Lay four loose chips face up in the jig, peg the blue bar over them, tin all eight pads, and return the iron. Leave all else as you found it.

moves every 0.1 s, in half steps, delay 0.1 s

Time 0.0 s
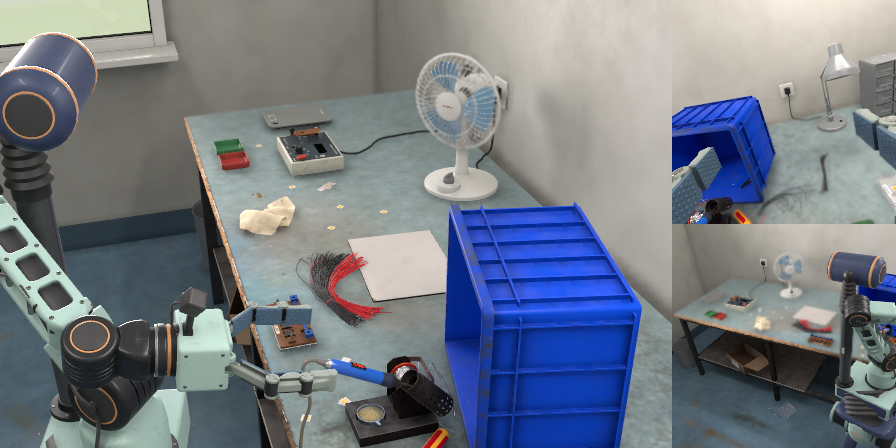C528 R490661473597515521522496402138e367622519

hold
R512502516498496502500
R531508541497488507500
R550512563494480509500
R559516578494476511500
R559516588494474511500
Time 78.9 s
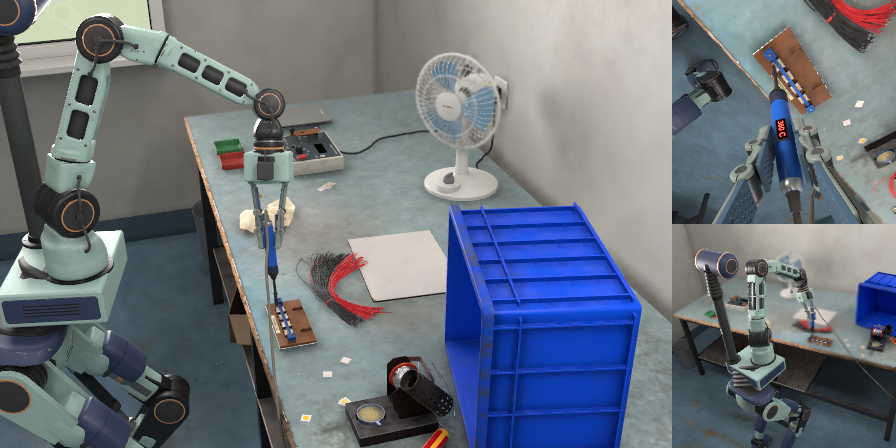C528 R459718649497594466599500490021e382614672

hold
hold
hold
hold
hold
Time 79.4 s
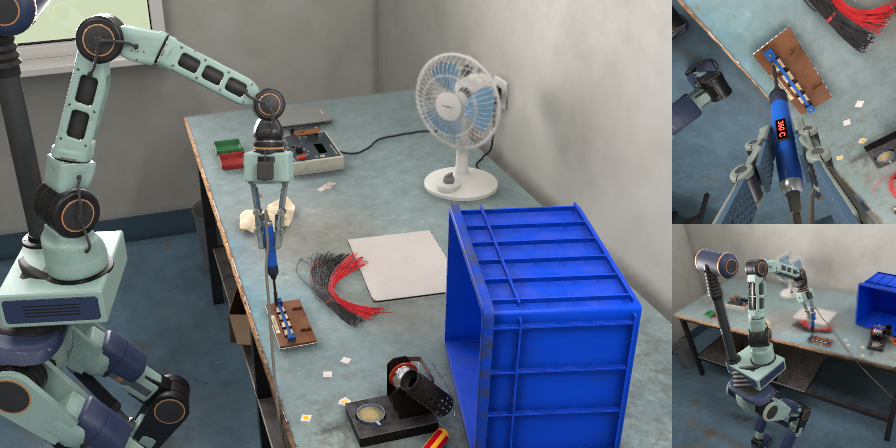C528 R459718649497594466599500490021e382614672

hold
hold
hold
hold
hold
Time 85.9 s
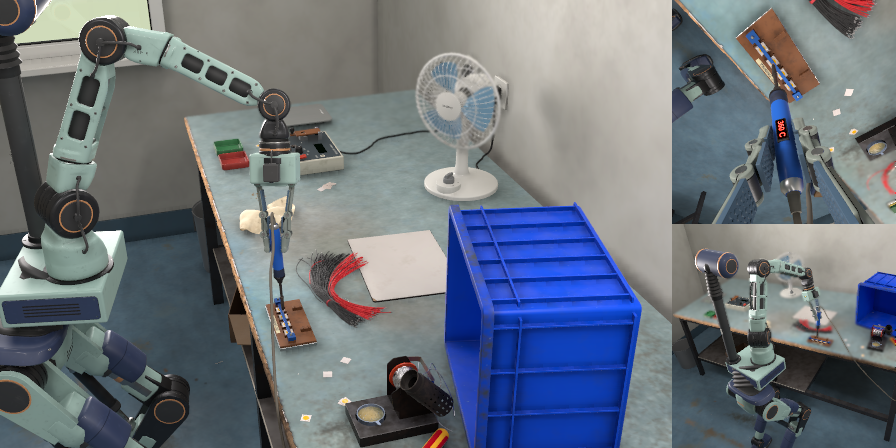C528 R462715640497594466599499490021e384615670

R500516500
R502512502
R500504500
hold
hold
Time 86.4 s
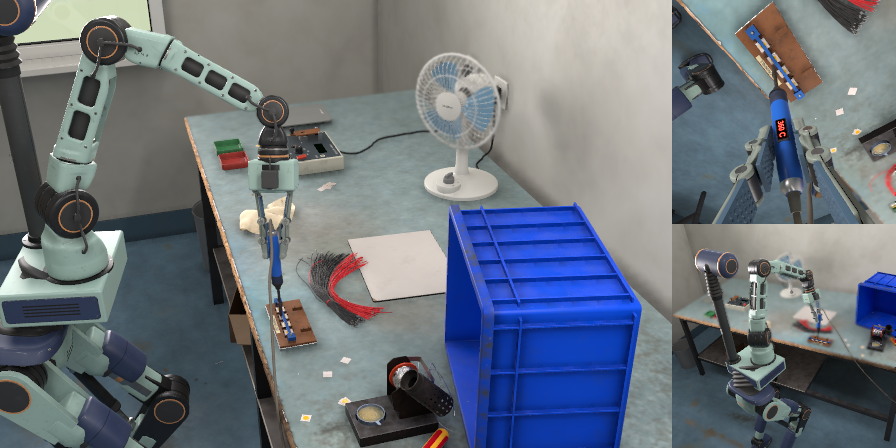C528 R462718638497594466599500490021e385615671

hold
hold
hold
hold
hold
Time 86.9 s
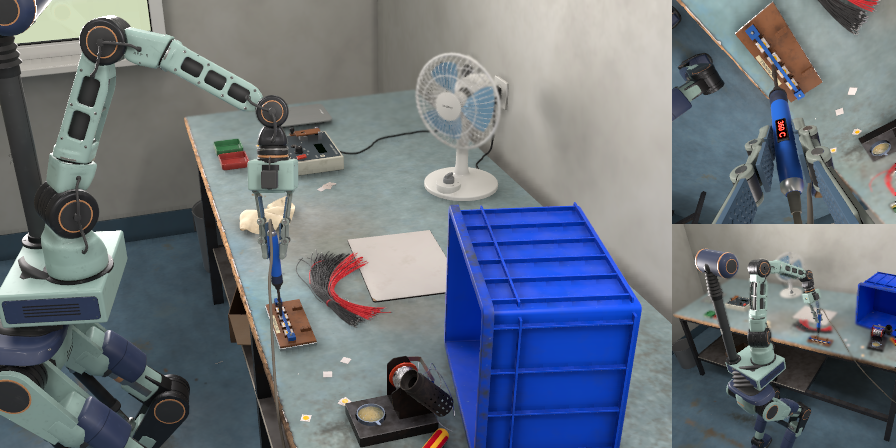C528 R462718638497594466599500490021e385615671

hold
hold
hold
hold
hold
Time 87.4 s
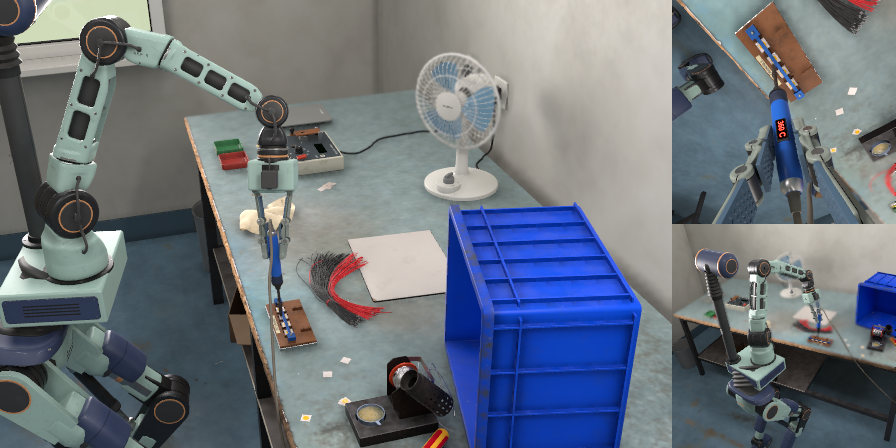C528 R462718638497594466599499490021e384615671

hold
hold
hold
hold
hold
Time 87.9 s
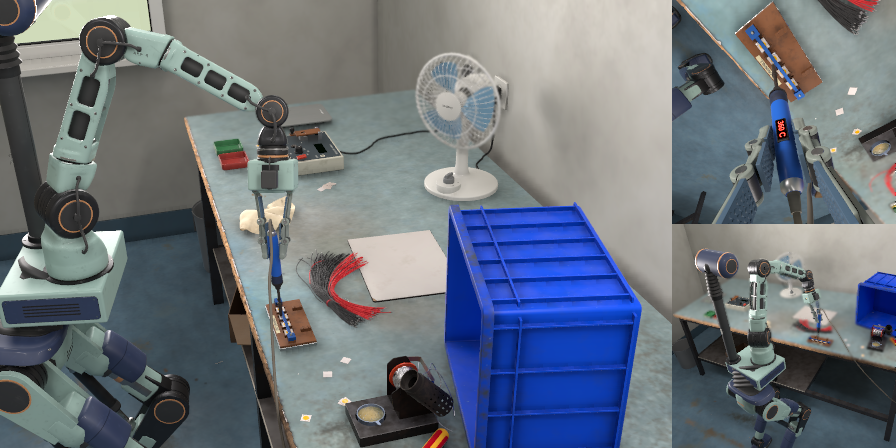C528 R462718638497594466599499490021e384615671

R500500500
R500490500
R500478500
R501476496
R502482491
R501490494
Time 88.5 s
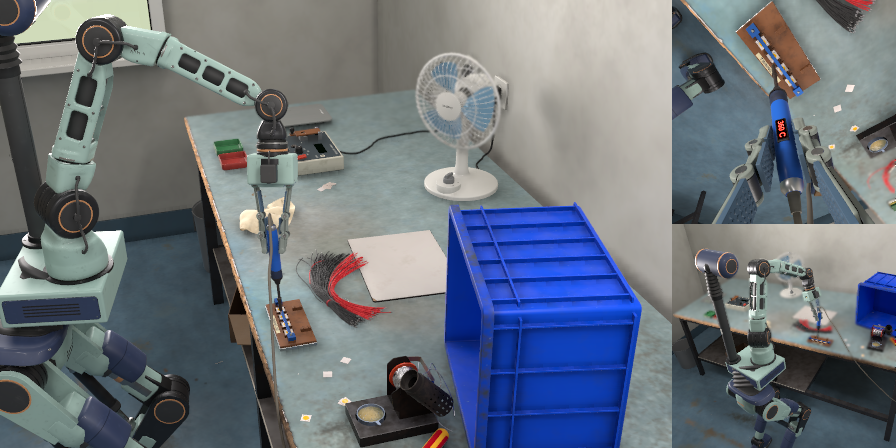C528 R462714638497594466599500490021e383614670

hold
R500498500
hold
R502494498
R505474483502502498500
R510454461503506495500
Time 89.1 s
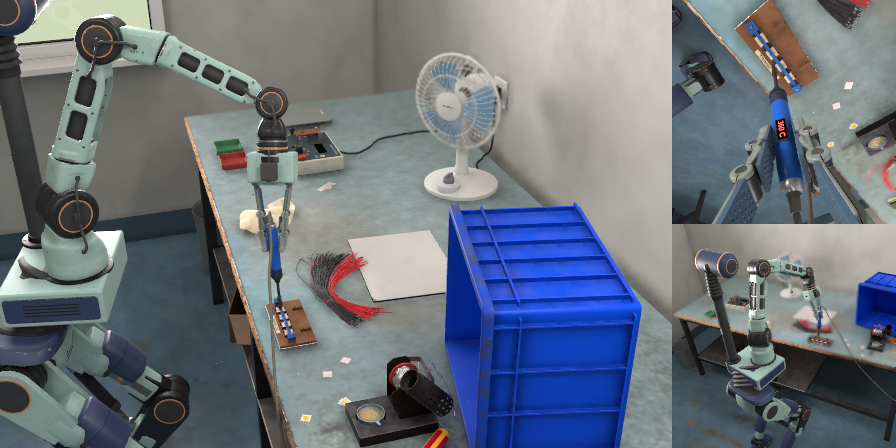C528 R462713637497594466599499490021e382614669

R519454433511516492500
R527470413514524489500
R527482406518528486500
R526486409517530484500
R524488409517530482500
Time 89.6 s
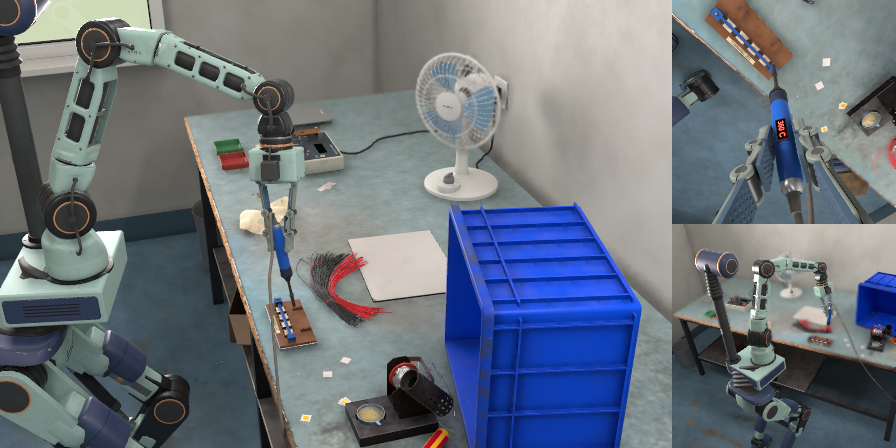C528 R467704619500597477596494473021e386615663

R523490414515530483500
R520492418515530485500
R519494423517530484500
R519496425517530484500
R519498425517530484500
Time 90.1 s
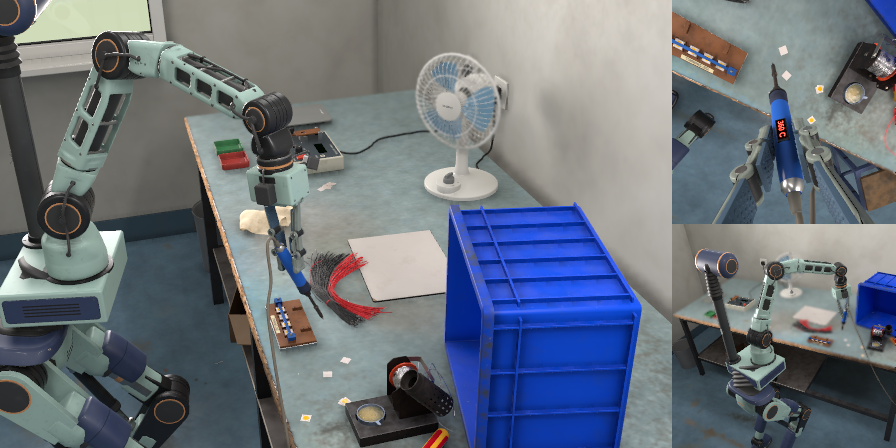C528 R473702594511599494581487442021e398620651

R520500428517530484500
R518500431517530484500
R519500435517530482500
R521502436517530482500
R524502438517530484500
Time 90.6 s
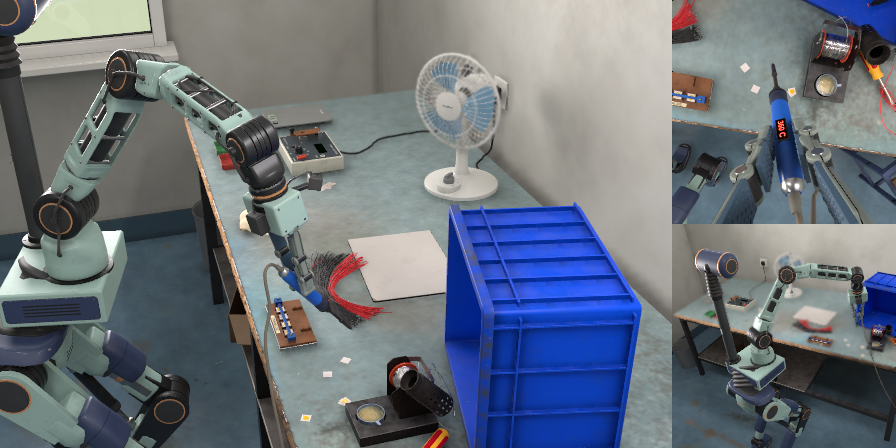C528 R478702577524597504561488422021e404625640

R524502440517530484500
R525502444517530484500
R527504445517528484500
R533512452514526487500
R538520466510522490500
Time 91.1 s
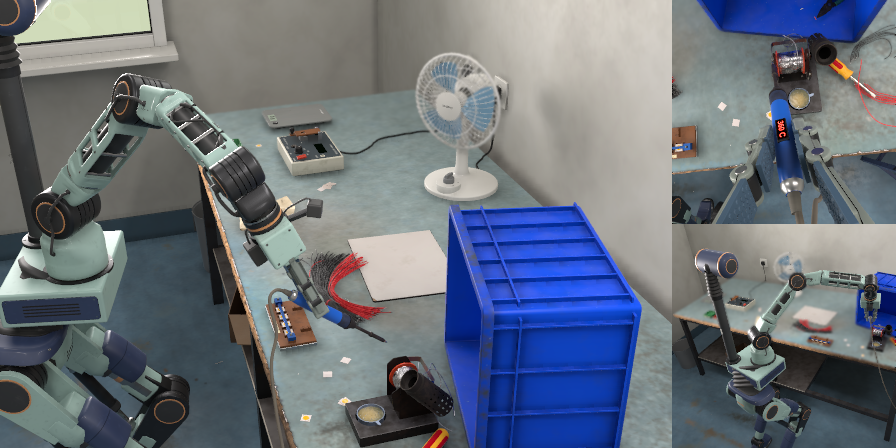C528 R486703559541590512534497406021e409635623

R534526487507512492500
R526528499
R515518503
hold
R500500502
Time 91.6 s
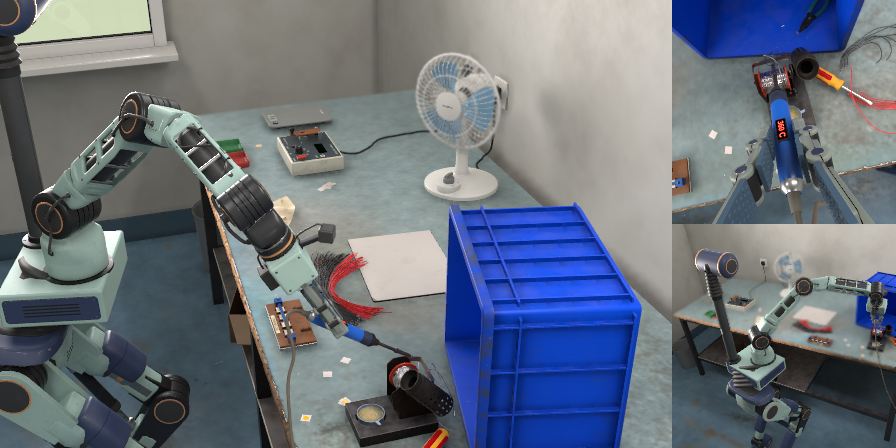C528 R493709556546588512526500404021e412639620

hold
hold
hold
R504506501498502500500
R509510502498504500500
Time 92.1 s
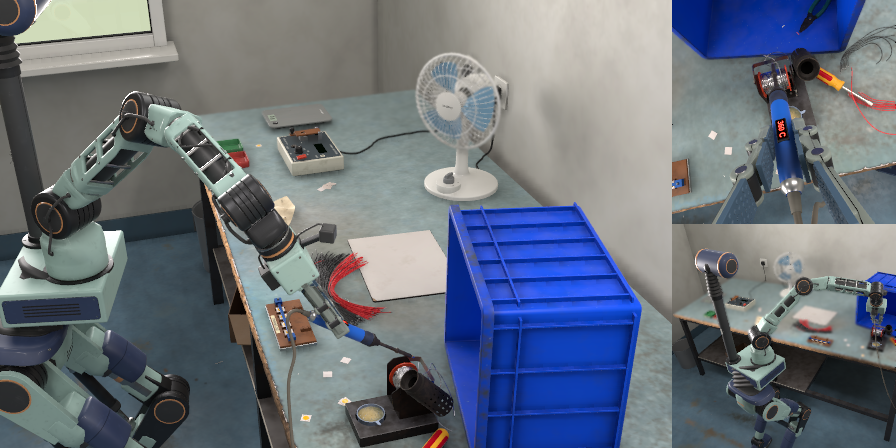C528 R493709556546588512526500404021e412639621

R511512504
R511510504
hold
R502500500
R500498498
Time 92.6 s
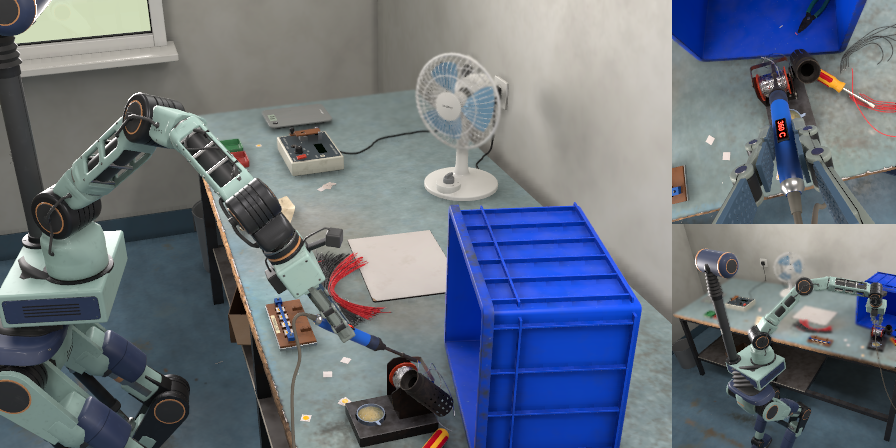C528 R495711557546588511525499403021e413640621

hold
hold
hold
hold
R500500498
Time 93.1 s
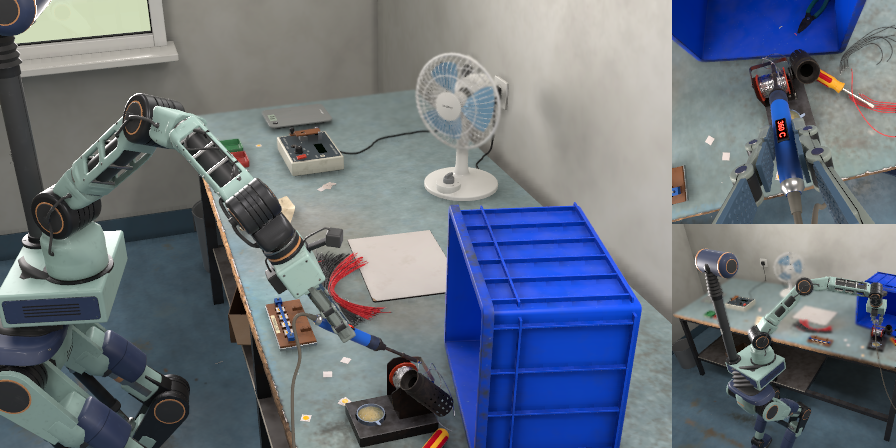C528 R495711557546588511525499403021e413640621

hold
hold
hold
R481476498500500502500
R463456498498496502500
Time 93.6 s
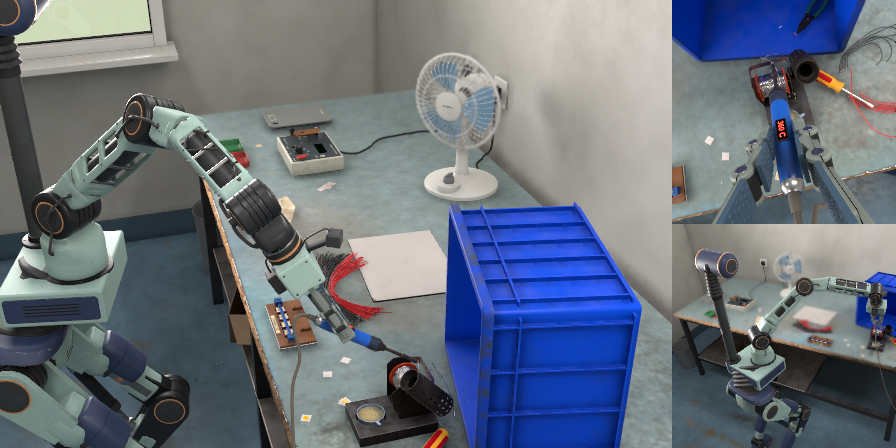C528 R495711557545588511525499403021e413640621

R454456514493488506500
R458474535486478513500
R468486552483474516500e492472551
R473492555483472516500
R475494556483472518500
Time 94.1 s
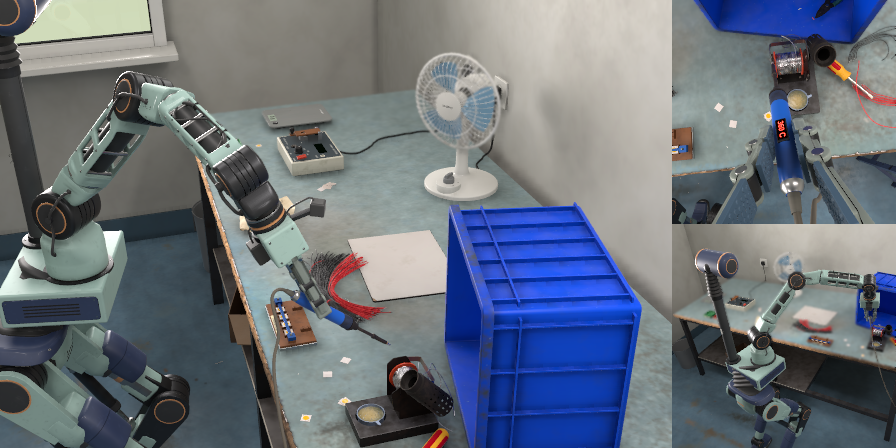C528 R484703564537593508540492409021e408632629

R475494556483472518500
R477494558483472516500
R480496561483470516500
R481496563483472516500
R481498563483472516500
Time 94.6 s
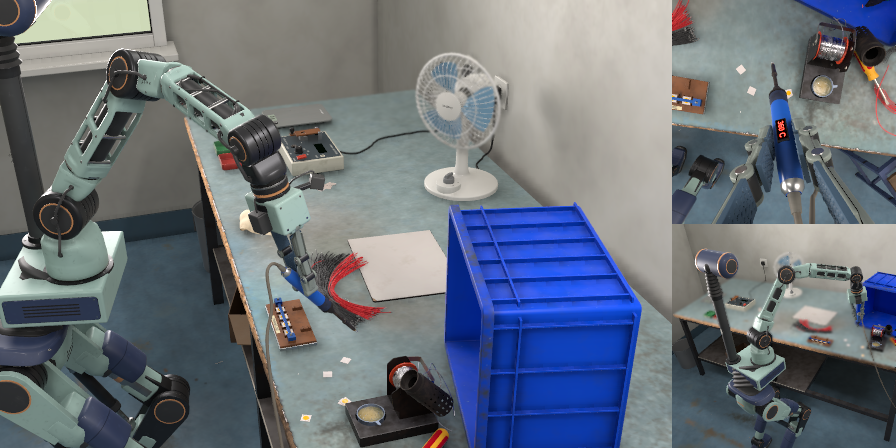C528 R478702580521598500565486425021e404625642

R481498565483472516500
R483498567483472516500
R482500571483472516500
R481502574483472516500
R481502575483474516500
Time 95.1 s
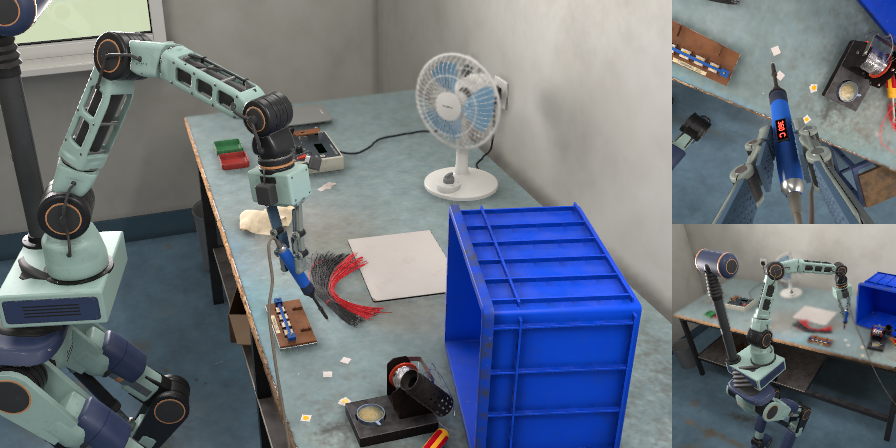C528 R473702598509599487584486448021e396619655

R479504578483474516500
R478506582483472516500
R477508585483472516500
R475510585483474516500
R475516585483474516500
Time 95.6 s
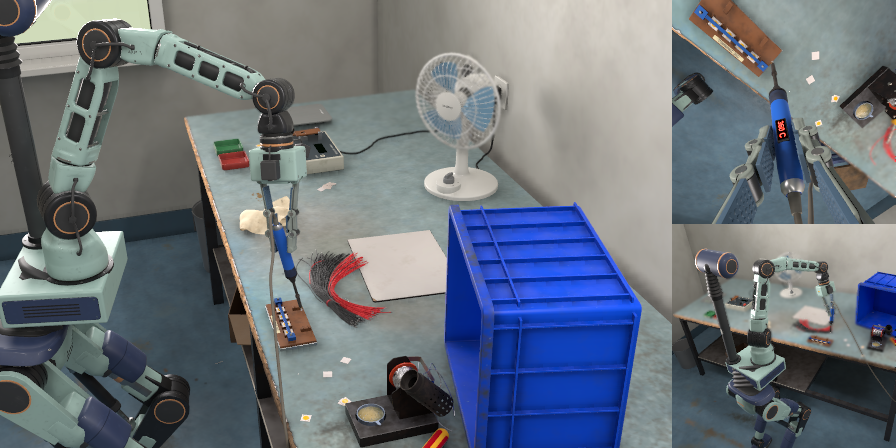C528 R468703620501596472596491474021e386615664

R477528574487478515500
R482538559490484510500
R489540535495490505500
R495536513498496502500
R498522502
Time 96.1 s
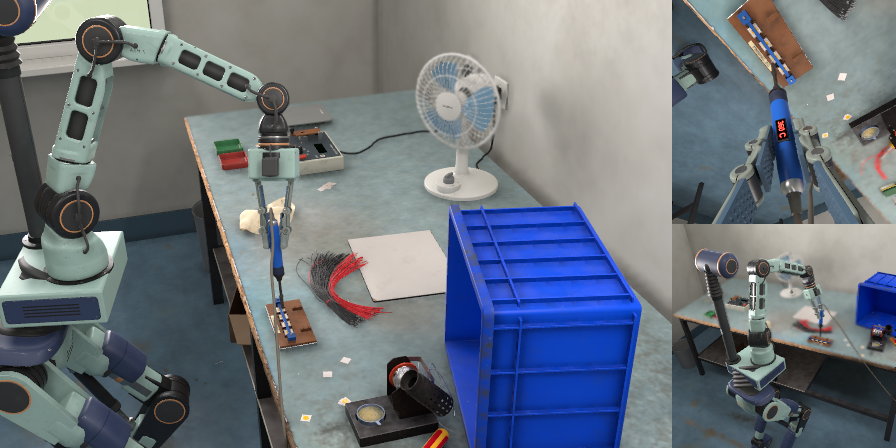C528 R463713636497592462599499490021e384615671

hold
hold
hold
hold
hold
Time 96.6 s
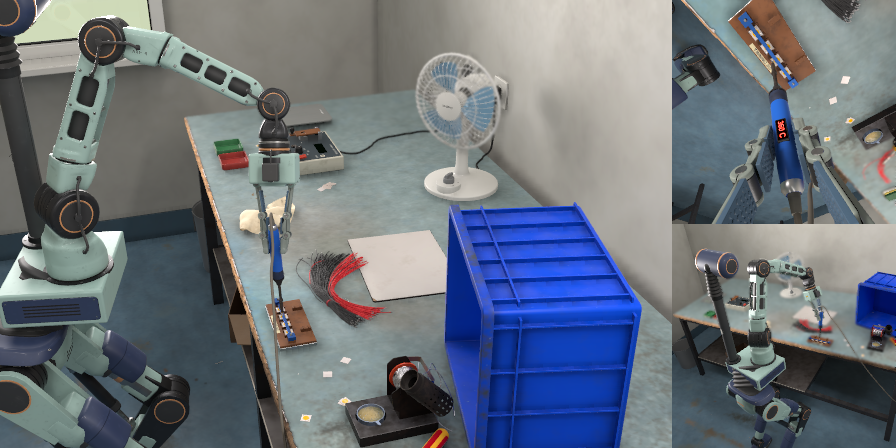C528 R463714636497593462599499490021e384615671

hold
hold
hold
hold
R500506498
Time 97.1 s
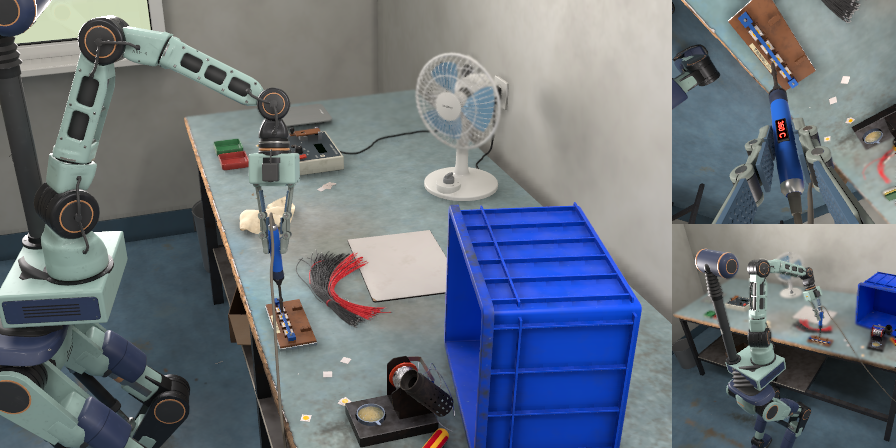C528 R463714636497593462599499490021e384615671

R499514494
R499518496
R498518498
R500516500
R500510500
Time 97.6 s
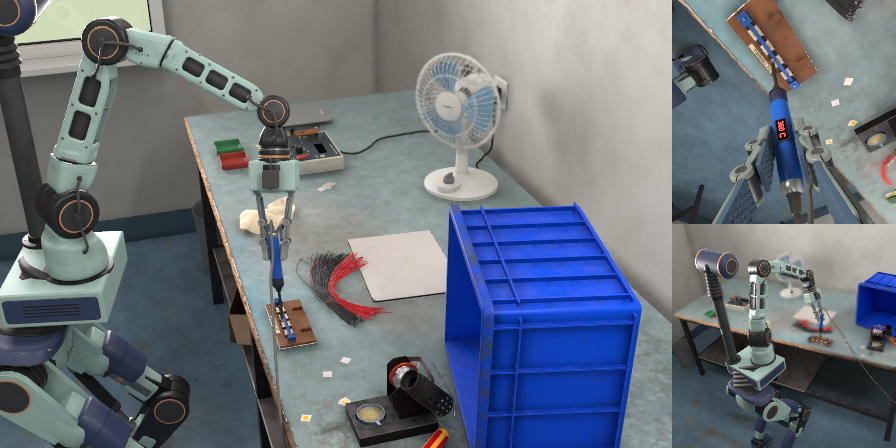C528 R462718635497593462599499490021e385616671

hold
hold
hold
hold
hold
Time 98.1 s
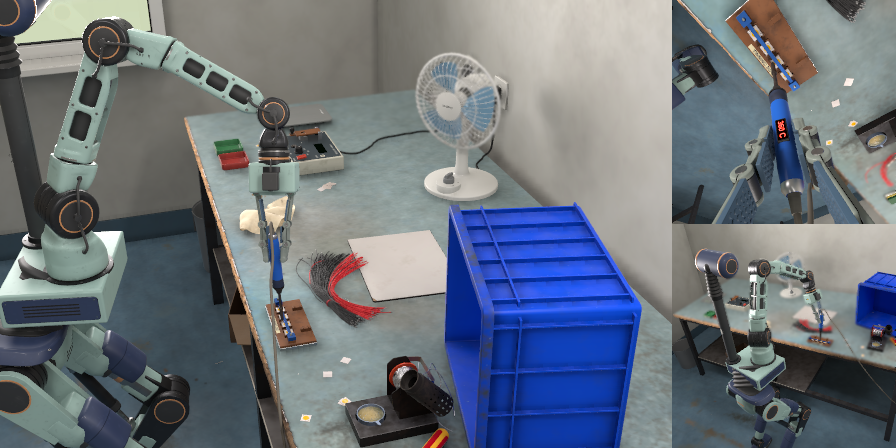C528 R462718635497593462599499490021e385616672

hold
hold
hold
hold
hold
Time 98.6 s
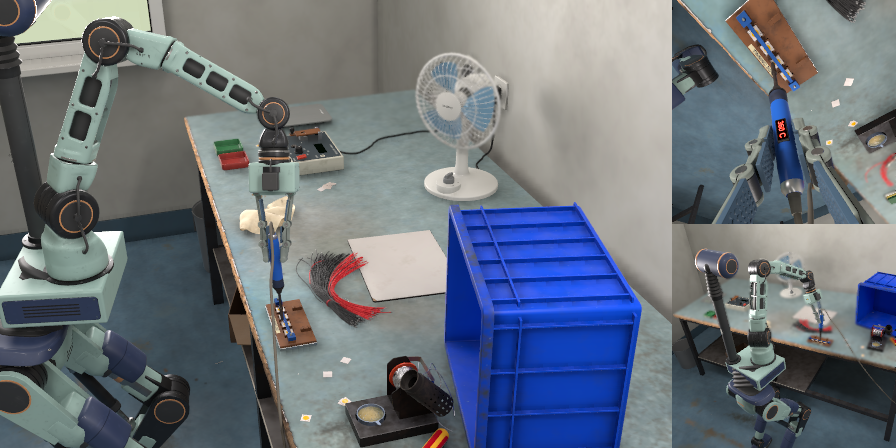C528 R462718635497593462599499490021e385616672

hold
hold
hold
hold
hold
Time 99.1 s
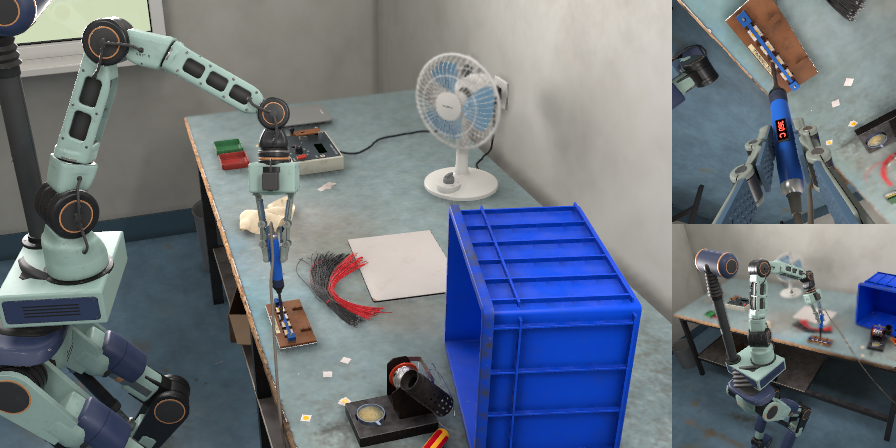C528 R462718635497593462599499490021e385616672

hold
hold
hold
R500492500
R502482500
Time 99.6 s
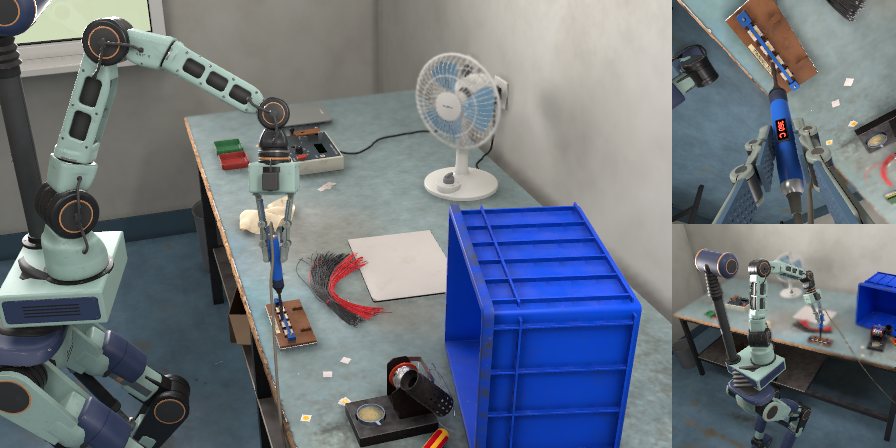C528 R462718635497593462599499490021e385616672

R516482490
R529494484
R522508487e523512514
R507514496
R500512500
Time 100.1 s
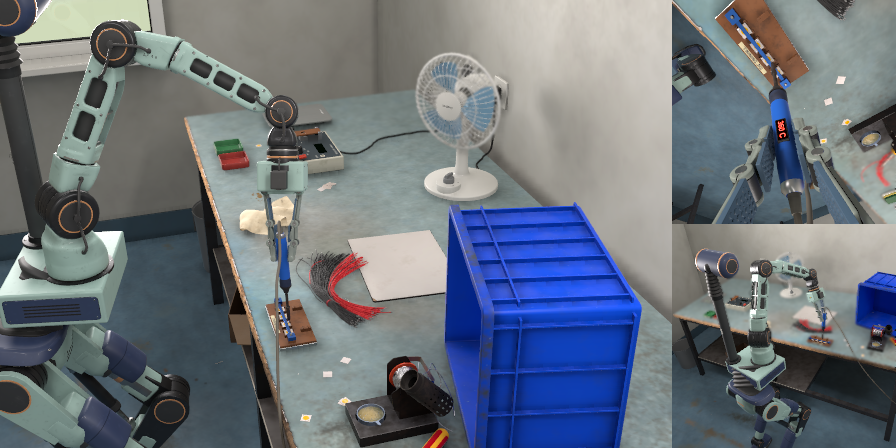C528 R467717632496593462599500489021e389617673

R500508502
R500504502
hold
hold
hold
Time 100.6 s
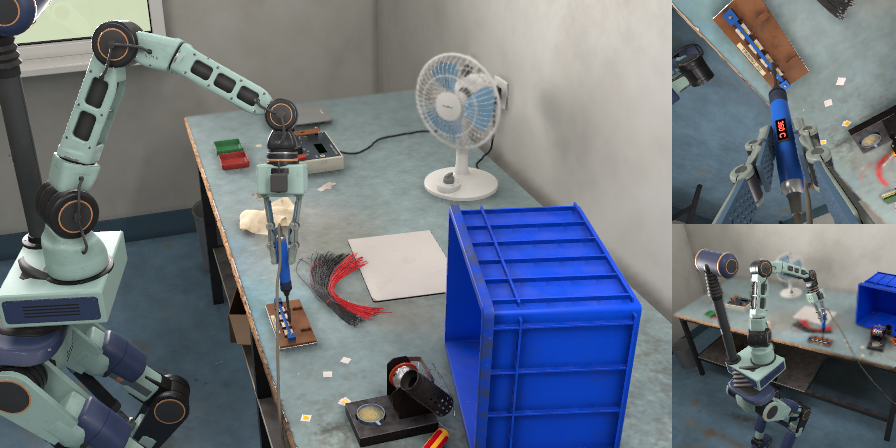C528 R467718633497592462599499490021e390618674

hold
hold
hold
hold
hold
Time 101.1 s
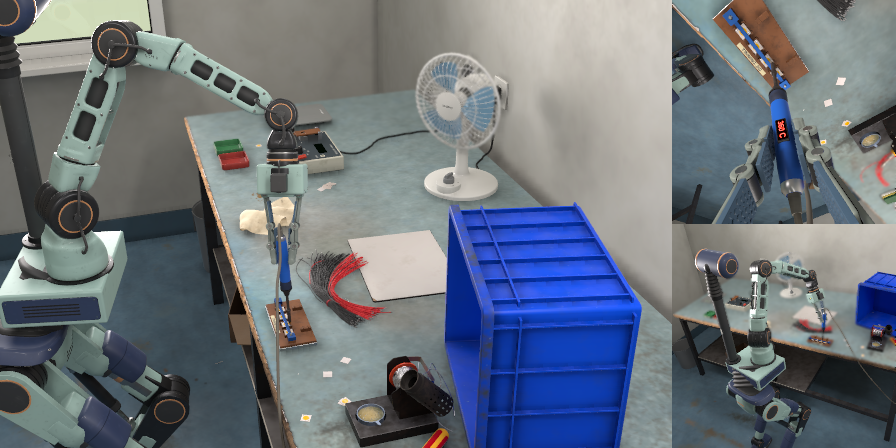C528 R467718633497592462599499490021e389618674

hold
hold
hold
hold
hold
